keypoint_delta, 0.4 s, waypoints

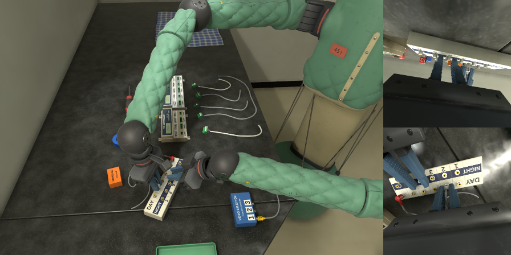R -103 715 448, 21 97 -8, -34 0 -94, 11. L -55 722 493, -74 61 27, -34 0 -94, 19. Camera 765, 1 71 70, 100 -1 0

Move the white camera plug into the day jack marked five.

R499485499497500491504500510 L497515501505508498504507499
